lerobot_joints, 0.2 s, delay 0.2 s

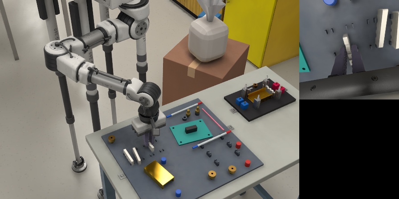R joints 94 94 -94 117 92 -85 38, 594 -254 24, 0 0 -100, -26 -97 0, 11. Torso joints 665. Base. Camera 1258 -885 1038, -54 52 -66, 70 72 0
{"j1.pos": 93.8, "j2.pos": 93.8, "j3.pos": -93.9, "j4.pos": 117.1, "j5.pos": 91.5, "j6.pos": -85.0, "j7.pos": 38.2, "grip.pos": 10, "t1.pos": 665.3, "forward.pos": 0.0, "left.pos": 0.0, "turn_left.pos": 0.0}

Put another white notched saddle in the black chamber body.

{"j1.pos": 93.8, "j2.pos": 94.2, "j3.pos": -93.2, "j4.pos": 117.2, "j5.pos": 92.2, "j6.pos": -85.4, "j7.pos": 38.3, "grip.pos": 0, "t1.pos": 665.4, "forward.pos": -0.1, "left.pos": 0.0, "turn_left.pos": 0.0}
